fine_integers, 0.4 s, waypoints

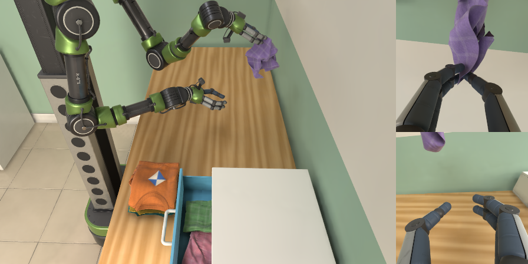R 528 -25 980, 95 4 -29, 5 -100 2, 40, tips 0 -29 146, 12 28 146, -12 28 146. L 674 37 1235, 87 -5 -50, 4 100 -2, 0, tips 0 7 147, 12 -4 147, -12 -5 148. Base. Camera 470 -1089 1765, -3 74 -67, 100 3 -1
52838,-2521,97984,-25162,-877,-18585,3966,0,-2908,14561,1152,2771,14622,-1151,2765,14618,67359,3723,123469,289,20928,-512,0,0,663,14677,1151,-354,14725,-1152,-466,14824,0,0,0

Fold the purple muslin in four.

54904,-3327,97879,-23490,-4329,-19394,3922,0,-2866,14598,1152,2747,14625,-1151,2742,14620,67249,3678,120928,297,20928,-508,0,0,-1957,13126,1151,1626,13656,-1151,1800,13645,0,14,-1
